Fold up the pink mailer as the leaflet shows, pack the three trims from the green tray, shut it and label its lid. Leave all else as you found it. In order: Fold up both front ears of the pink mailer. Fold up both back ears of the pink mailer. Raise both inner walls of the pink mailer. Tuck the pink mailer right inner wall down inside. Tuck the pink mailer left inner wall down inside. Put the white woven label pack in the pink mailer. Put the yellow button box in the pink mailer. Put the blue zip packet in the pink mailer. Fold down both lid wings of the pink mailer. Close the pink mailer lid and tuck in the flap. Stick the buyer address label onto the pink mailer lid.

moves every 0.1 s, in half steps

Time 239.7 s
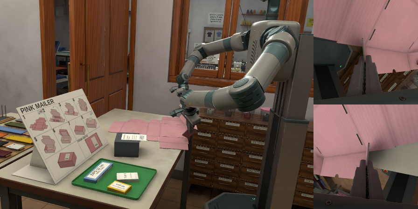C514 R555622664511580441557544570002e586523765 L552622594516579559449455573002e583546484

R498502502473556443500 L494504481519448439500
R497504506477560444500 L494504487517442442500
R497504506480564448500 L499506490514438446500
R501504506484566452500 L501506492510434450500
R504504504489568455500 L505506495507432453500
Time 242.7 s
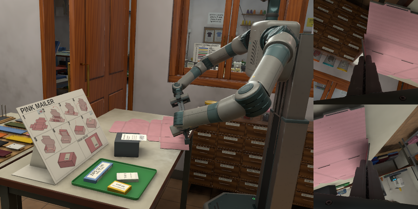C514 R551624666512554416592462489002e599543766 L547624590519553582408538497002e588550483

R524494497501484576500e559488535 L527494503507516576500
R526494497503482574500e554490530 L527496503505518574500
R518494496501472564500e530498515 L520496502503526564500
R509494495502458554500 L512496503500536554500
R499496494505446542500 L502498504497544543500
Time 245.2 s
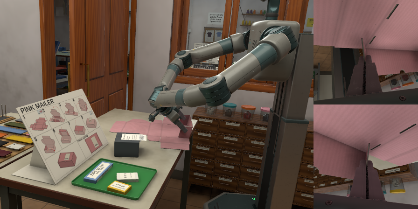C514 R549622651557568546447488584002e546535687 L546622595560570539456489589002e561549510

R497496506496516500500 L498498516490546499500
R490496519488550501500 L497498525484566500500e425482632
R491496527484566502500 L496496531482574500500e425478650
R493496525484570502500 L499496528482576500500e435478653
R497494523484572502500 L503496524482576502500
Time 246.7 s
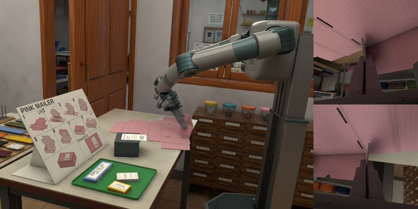C514 R549622662557571459550510586002e566535741 L547622606551569450560513579002e539532570

R502496496500494502500 L493498477517432504500
R504496500500494502500 L495496478517432504500
R506496499500494504500 L498496480517432504500
R506496499500494502500 L499496478517432504500
R504496498500494502500 L501498476517430504500
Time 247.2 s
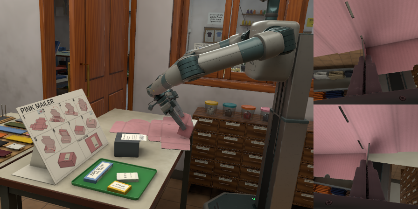C514 R549622661556573461547511588002e566535741 L546622601565574486517503598002e540533544

R504496496500494502500 L501498476519432504500
R504496496500494502500 L503498475519432504500
R504496496500496504514 L504498479517436504514
L504498485513454505500
L503498492506474503500
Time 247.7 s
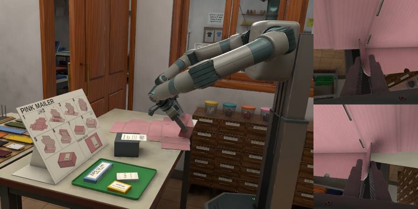C514 R549621660555575464544511589016e565534741 L546622596561575526471490595016e549535517

hold
hold
hold
hold
hold
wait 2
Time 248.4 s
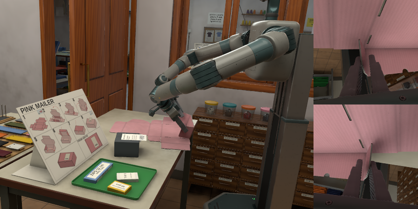C514 R549622661556575464544511589016e565534741 L546622596560575529468489594016e551535514

R502498502 L504500502
hold
R504498502
hold
L502498500
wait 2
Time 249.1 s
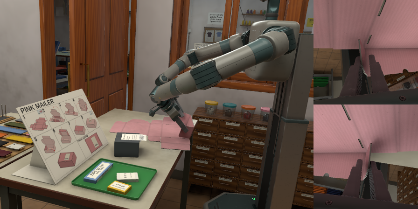C514 R550622661556575464544511589016e566534741 L546622597560575528468489594016e551535514

R480470514500498500513 L478470486500498500513
R455444529500498502521 L455444473502498502521
R429428547499490512500 L427428458503504512500e490448483
R416434554499482526504 L412434450505514526503e490442483
R398452560501470544500 L393452446505526544500e490442485
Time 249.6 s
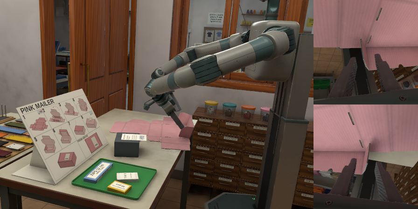C514 R540613667553578466539514591041e564528742 L536613591556578529471486595040e550528511

R384476562505466558504 L381476447503532558505e491448489
R376510545512472565500 L375510464494526565500e488460501
R376542525520484568505 L373542485486516570505
R375570502528498569500 L376570506478500571500
R384582489530508567500e473514457 L384580522476492569500
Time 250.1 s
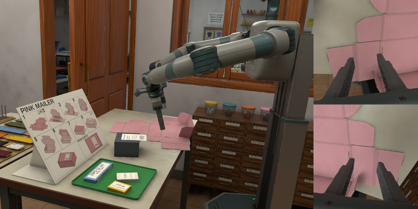C514 R518614675525595479517517597050e562521742 L514614585526594519492482598050e548521511

R416562486522510550500e477512462 L416562522482490550500
R454534487
L483512508498496514500
hold
hold
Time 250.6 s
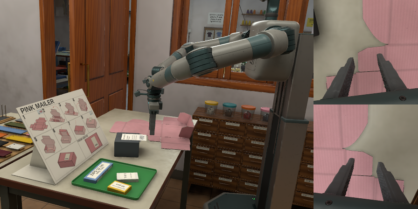C514 R505623674499599490518510598050e559522738 L501624588500599511491489599050e546522516

hold
hold
R504530500 L504528498
R506556499 L506554497
R508568499500502500500 L508564497
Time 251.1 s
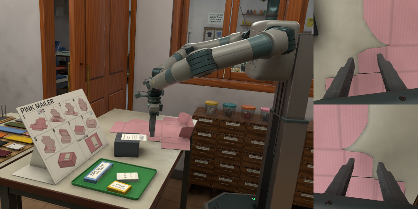C514 R505627674498599490518510598050e559525737 L501627588499599511491489599050e546525517

R504556500 L504554498500502500500
R503534494 L503532506
R503514488 L503516512
R502504482 L504504518
R503504477 L504502520
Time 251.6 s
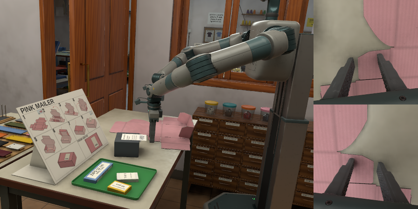C514 R505634673498600491519510598050e559529734 L501634588499599510492490599051e546529519

hold
R502502486 L503502512502500498500
R503500490495498491500 L503500508503500492500
R503496492494498481500 L503496506504502481500
R503494492491496473500 L503494506505504471500e489510540
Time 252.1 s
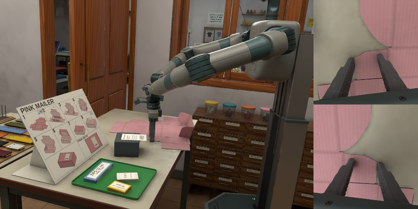C514 R505634671501600491519509598050e558530732 L501634590501600510491491599051e545530522

R503492492490492469500 L505492505506508467500
R507488489489480473500 L507488509507520473500
R509484487490470481500e481504460 L509484511508528481500
R509476487487474489500 L509476511513526486500
R507468487483484494500 L507468511515516490500
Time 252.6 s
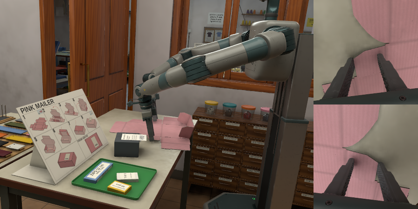C514 R506633671521597487508511599051e555531725 L502633590522597511502488599051e543531529

R504464485479492494500 L504464514519508492500
R502464482479496492500 L504464516519504492500
R501464478479496488500 L505464522521502488500
R501464472478496486495 L503464526520504486495
R500468466482496482500 L504468532516504482500
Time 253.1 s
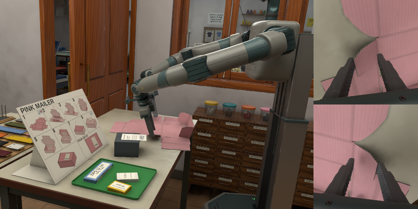C514 R506626668528593476505523597050e555531726 L502626593530593521505476597046e544531528

R500474466488496481488 L503474530510506479492
R500482468493494479500 L503482530503506477500
R502490470497494478486 L505490528499506478486
R503504477500494482500 L505506522498504484500
R503516488503496488500 L503518512497504488500
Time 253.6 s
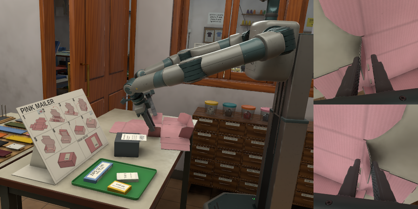C514 R506623662541587473505527596024e551533713 L502623598544587523505472596024e541534541

R504516496 L502518504
hold
R504502500502500500500 L504502500498500500500
L504498500
hold
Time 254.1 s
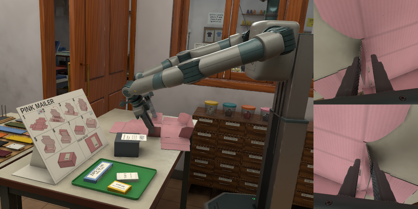C514 R506626662544586475505526596024e550535709 L502626599547586521505474596024e541536546

R502498500500500500476 L502498500500500500476
hold
hold
hold
L504496498
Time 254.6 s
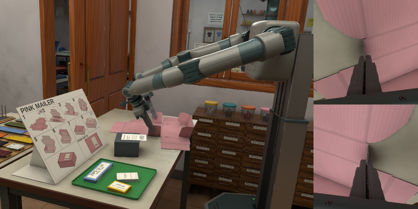C514 R506626661544586474505526596002e550535708 L502626599547586521505473596002e541536546

hold
hold
L504498498498500500500
hold
hold
R506496503498500514500 L505496495504502514500e503486459
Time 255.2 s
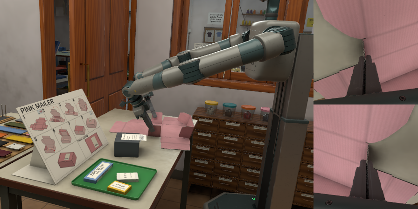C514 R506626661544586474505527596002e550535708 L502626599546586522505473596002e541536546

R511492507491498527500 L511492493511502527500
R515490508486498538500e540478622 L515486490518502536500
R519488510479494547500 L519486490525504543500
R521488512474492553500 L521486488532508549500
R524490513467488558500 L523486487539514554500
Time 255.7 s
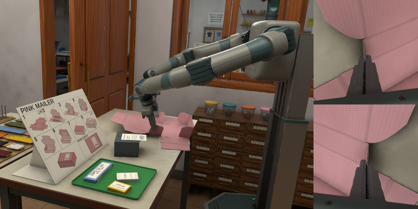C514 R508624662523591464495538592002e559532732 L505624598525591534514462591002e547532521

R524492515461482561500 L522488485545518555500
R522494516459476561500 L520492486547524555500e585528383
R518496516459472559500 L518494486547530555500
R516498516460468557500 L517498488546534553500
R514500514462464557500 L517498488544536553500
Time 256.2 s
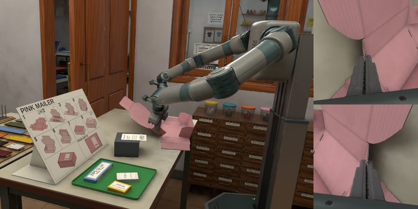C514 R512623665496579439463556574002e580539754 L508623595501579562545444570002e564539497

R514500513465460559500 L515500488541540554500
R513502511467458560500 L513500488537542556500
R513502511471456560500 L513502490533544557500
R511504509475456561500 L513502492529544559500
R511502507481454563500e526552479 L511502493525546559500
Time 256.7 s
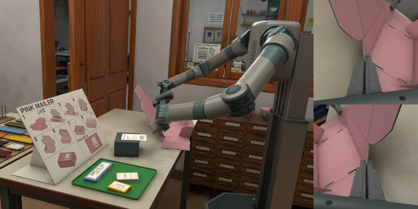C514 R514623668489555417421546541002e594553756 L511623593496555583583455534002e579554492

R511502505485454564500e513544476 L511502493521546562500
R510502503489454564500e503534473 L511502495517548562500
R510502503493452563500 L512502497511548563500
R512502501500458566500 L514502496506542566500
R518500500504466570500 L516502498502534570500e520516500
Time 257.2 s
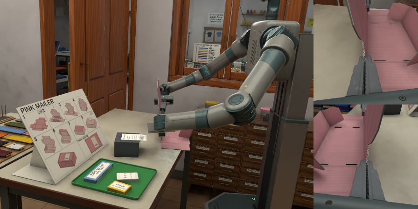C514 R516623669494545411401507510002e596561751 L513623592502545589600493501002e583563497

R522502499507476574500 L522502497499524575500e536514484
R526502499509482577500 L524502499499518577500e550516476
R526504499511484577500 L526504499497516577500
R524506499511484577500 L524504499495516577500
R522506499515484577500 L522506499493516577500
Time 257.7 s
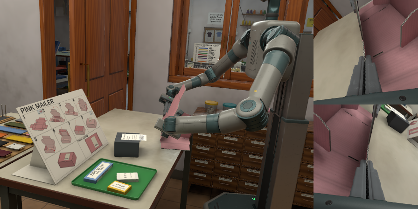C514 R521624668482543412411455496002e607565754 L517624592490544589589545488002e593566493

R520508498517482575500e551518508 L520506500491516578500
R520508498519482574500e547514509 L518508500489518576500
R518508498523482574500 L518508502485518574500
R514506498521486558500 L514506500485514560500
R508504499514490537500 L508502501490508537500
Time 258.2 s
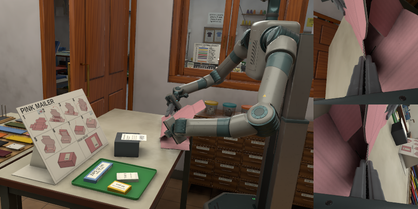C514 R524626668472544414440422480002e617568756 L521626592480544588558578474002e603570490

hold
R502504500
hold
hold
R498500500492506481500 L496498500506494481500e486496504
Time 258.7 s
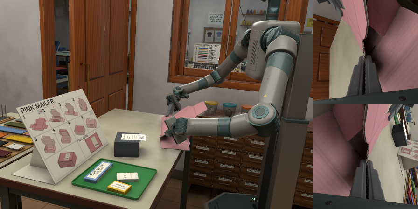C514 R524626668471544415445420477002e618568756 L521626592479544587553580472002e604570490

R492496503485514457500 L492494499513488456500
R486494502481518438500 L486492500515482436500
R482490502482518430500 L484488500514480428500
R482488502483518425500 L482488500509482424500e443476511
R482490502487518425500e437474491 L482490500507482423500e437474515
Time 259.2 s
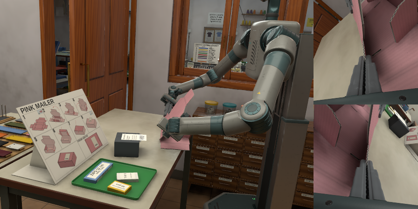C514 R521624668481544412414449494002e611567755 L518624592489544589585551486002e597568492

R480492500489518423500 L480490500505484423500e434472520
R478494501493516422500 L478492501501484423500
R478496501495516424500 L478494501499484424500
R480498500495520426500 L478496501497480424500
R484498500500530430500 L484498500496470430500
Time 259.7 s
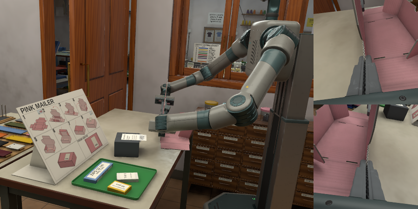C514 R517623669493545411400495505002e598562751 L514623592501545589600505496002e584563496

R490498499502540433500 L488498501492460434500
R494498497509548439500e495468525 L494498503487454439500e487466477
R496498496513550442500 L496498502481452444500
R499498494519550454500 L500496504479450456500
R503496494522552467500 L505496505474448469500
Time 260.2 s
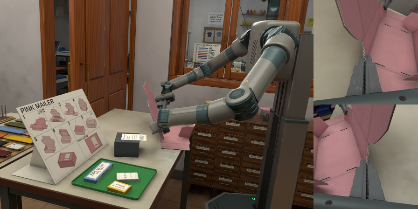C514 R515623668484554417416537540002e597556756 L511623593492554584587463532002e582557492

R509496493524548481500e499432546 L509496507476452481500
R509496493521540489500e488430538 L511496505479460490500e472426469
R509498495517530494500e479434527 L509498505483468494500
R507498495515526494500 L509498505483474496500
R509500495515524494500 L509498505485476496500e487476495
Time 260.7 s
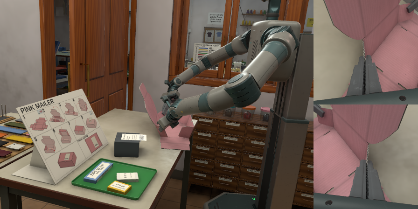C514 R516622666468565432434536566002e596543764 L513622594474565571572464559002e578543485

R511500493514524496500e493482505 L511498507486476498500e506510499
R511500493514524500500e512516499 L511498507486476500500e525538503
R513500490514526502500e529546493 L511500507486476504500e531554508
R513500490514526502500e539564485 L511500507486476504500e534560514
R511500491515526504500e540574477 L509500507487476506500e535564520
